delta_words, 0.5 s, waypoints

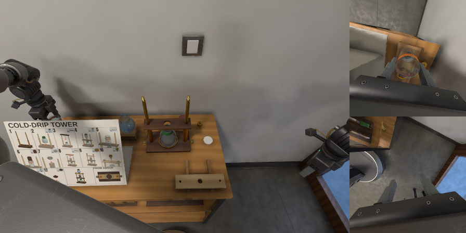R 518 623 271, 0 100 0, 81 0 59, 62. L -587 635 517, 0 100 0, -3 0 100, 56. Base. Head 21 49. Camera 745, 0 76 65, 100 0 0

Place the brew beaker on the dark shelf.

R right 0 tipaway 0 L right 13 up 52 away 2 tipaway 0 close 10 B500500500 E497500
